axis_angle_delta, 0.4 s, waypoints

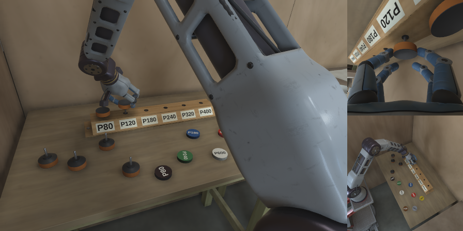R 968 71 95, 48 -40 -78, 64 77 0, 45, tips 18 -30 147, 18 32 147, -18 24 145, -18 -23 145. Camera 223 207 465, 79 -35 -50, -38 -92 6

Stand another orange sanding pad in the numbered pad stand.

position: 0.1 0.0 -0.6; gripper: 3.0; thumb: 0.0 0.5 -0.1; index: 0.0 -0.8 -0.1; middle: 0.0 0.0 0.0; ring: 0.0 0.0 0.0
